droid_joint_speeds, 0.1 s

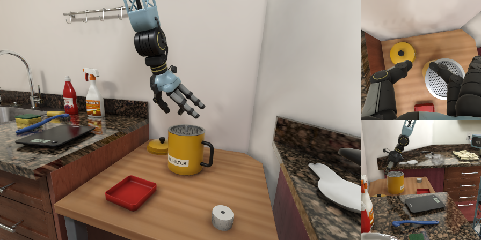R joints 45 55 2 104 -20 -8 99, 635 -509 221, 39 -27 -88, -54 -84 2, 42, tips 0 -34 176, 30 123 159, 0 31 178, -30 125 157. Torso joints 789. Camera -112 -523 368, 97 -2 -25, -2 -100 3

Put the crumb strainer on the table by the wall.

[-0.07, -0.05, -0.34, 0.14, -0.19, -0.05, 0.67, 0.73, 0.000, 0.000, 0.000, 0.000, 0.000, 0.000, 0.000, 0.000, 0.000, 0.000, 0.000, 0.000, -0.001]
